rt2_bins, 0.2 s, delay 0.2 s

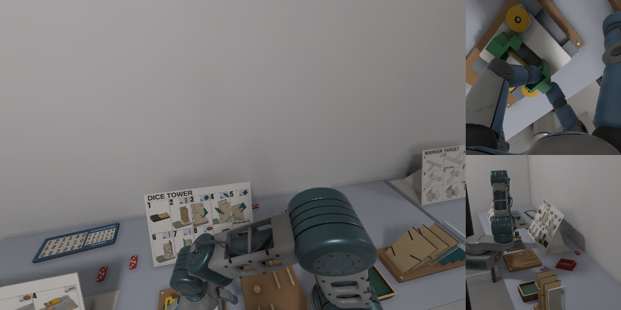R 150 321 99, -1 0 -100, -89 -46 1, 12, tips 0 -16 156, 98 0 156, 0 15 157, -108 0 151. Base. Camera 24 188 778, 78 23 -58, 29 -96 0

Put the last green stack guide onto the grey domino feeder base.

0 128 128 128 128 128 128 223 128 129 128 128 128 128 128 128 128 128 128 128 128 128 128
